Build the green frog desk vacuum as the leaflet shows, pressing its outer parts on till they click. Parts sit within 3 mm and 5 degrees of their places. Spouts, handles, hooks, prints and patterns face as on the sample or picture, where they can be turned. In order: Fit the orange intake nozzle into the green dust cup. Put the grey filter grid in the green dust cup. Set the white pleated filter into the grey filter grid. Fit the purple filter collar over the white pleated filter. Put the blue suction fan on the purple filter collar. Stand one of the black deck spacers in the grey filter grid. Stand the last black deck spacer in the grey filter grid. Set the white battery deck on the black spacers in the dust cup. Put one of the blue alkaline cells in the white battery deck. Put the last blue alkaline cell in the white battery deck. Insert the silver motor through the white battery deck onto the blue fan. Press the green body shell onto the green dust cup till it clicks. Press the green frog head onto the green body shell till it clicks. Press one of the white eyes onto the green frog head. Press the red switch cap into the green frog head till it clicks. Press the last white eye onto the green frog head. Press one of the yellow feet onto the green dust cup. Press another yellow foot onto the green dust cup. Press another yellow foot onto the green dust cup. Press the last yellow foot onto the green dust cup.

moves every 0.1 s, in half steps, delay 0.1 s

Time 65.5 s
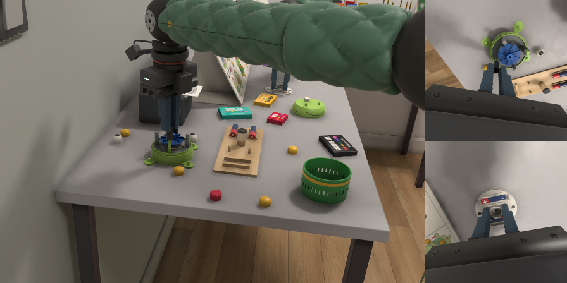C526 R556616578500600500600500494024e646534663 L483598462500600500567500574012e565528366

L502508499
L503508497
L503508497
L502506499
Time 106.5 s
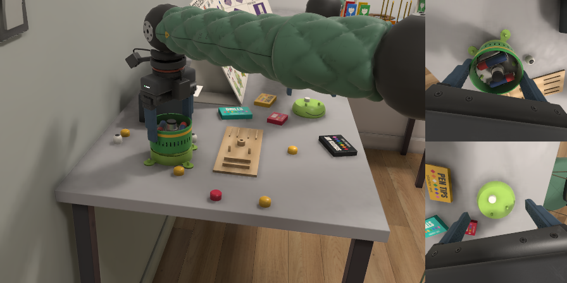C526 R571604538500600500600500502108e621534652 L483603470503600503567496574089e563532372

L503498500
L503498500
L503500500497500503500
L504502502495500507500
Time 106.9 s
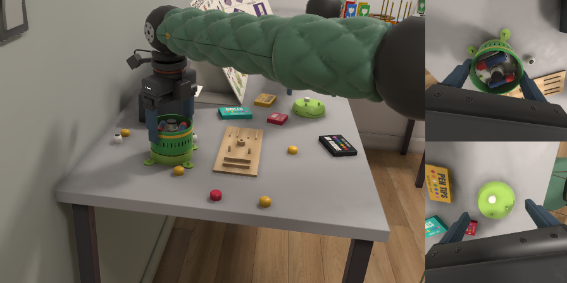C526 R571604538500600500600500502108e621534652 L483604470503600502567497574089e563532372

L503500500
L502498499498500501500
L503500497
L505500496
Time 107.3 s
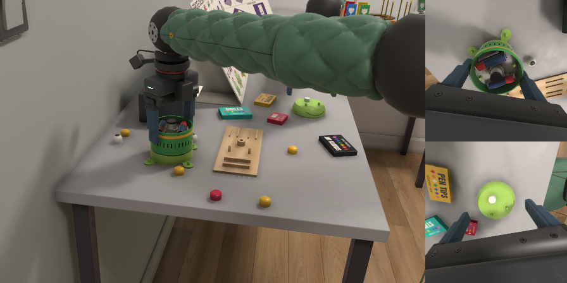C526 R571604538500600499600500502108e621534652 L483604470500600500567500574089e563531372

L505506496
L502512499
R502498499 L502518499
L502524499
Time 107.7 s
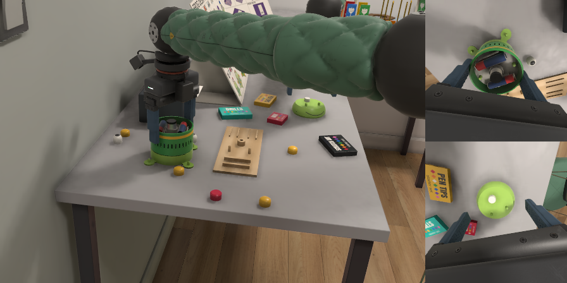C526 R571604538500600500600500502108e621534652 L484605470500600500567500574089e563532372

L502530499
L502536499
hold
L503536497
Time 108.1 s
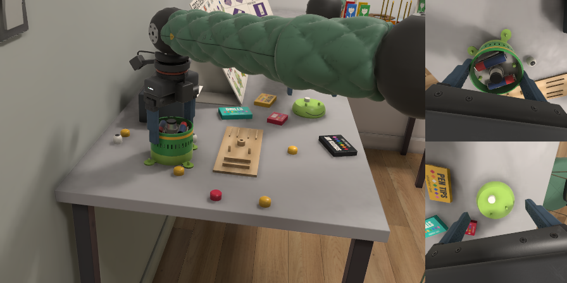C526 R571604538500600500600500502108e621534652 L483605470500600500567500574089e563533373

hold
hold
R499510498 L503516497
R499524498 L503502497500500500510e495500512
